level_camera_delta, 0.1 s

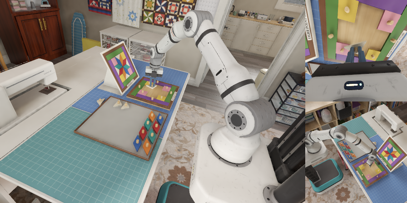R 69 578 977, 0 100 0, 100 0 -1, 12. Base. Camera 662, 7 59 80, 99 -12 0

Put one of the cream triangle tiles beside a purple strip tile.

R524501543501526500488 B500500500
